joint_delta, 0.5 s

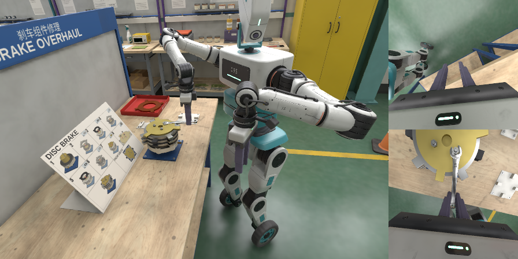R joints 118 21 -111 112 -68 74 114, 366 -63 150, -2 -3 -100, -53 -85 4, 14. L joints 93 75 -77 115 98 -104 -19, 379 359 190, 0 0 -100, 86 50 0, 36. Torso joints 398. Base. Camera 767 798 707, -37 -75 -54, -88 47 -6

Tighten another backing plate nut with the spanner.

R491424490386524480682486 L498500499494499502494500 B500500500
